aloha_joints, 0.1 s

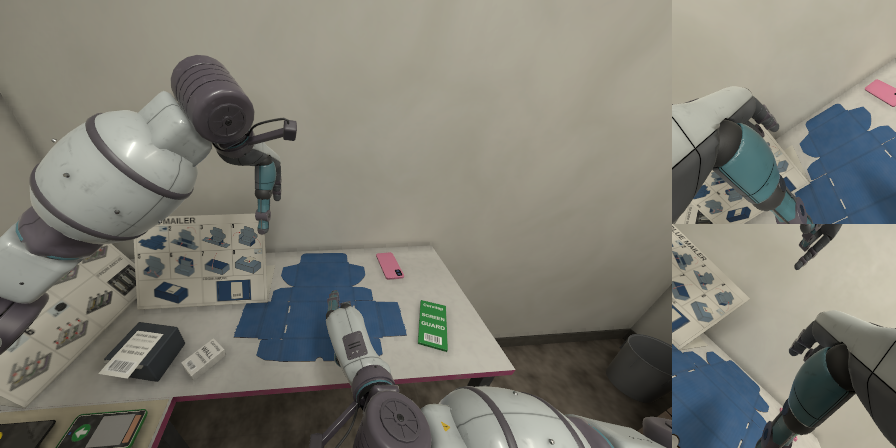R joints 59 42 -77 142 -30 -84 64, 551 -22 191, 70 -2 -72, 70 27 67, 85, tips 21 -14 152, 21 129 153, 9 54 93. L joints 91 39 -46 117 54 -108 56, 683 136 418, 0 0 -100, -100 0 0, 85, tips 22 14 152, 22 -129 153, 8 -55 93. Torso joints 502. Base. Head -1 31. Camera 190 -1 674, 86 -1 -52, -1 -100 0
[1.593, 0.686, -0.810, 2.047, 0.941, -1.877, 0.974, 0.72, 0.022, 0.014, 0.152, 0.022, -0.129, 0.153, 0.008, -0.055, 0.093, 1.031, 0.733, -1.346, 2.472, -0.522, -1.472, 1.121, 0.72, 0.021, -0.014, 0.152, 0.021, 0.129, 0.153, 0.009, 0.054, 0.093, 0.502, 0.000, 0.000, 0.000, -0.012, 0.544]

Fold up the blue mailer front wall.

[1.594, 0.686, -0.809, 2.048, 0.941, -1.878, 0.974, 0.72, 0.022, 0.014, 0.152, 0.023, -0.130, 0.153, 0.008, -0.055, 0.093, 1.016, 0.709, -1.358, 2.485, -0.514, -1.579, 1.211, 0.72, 0.021, -0.014, 0.152, 0.021, 0.129, 0.153, 0.009, 0.054, 0.093, 0.502, 0.000, 0.000, 0.000, -0.012, 0.544]
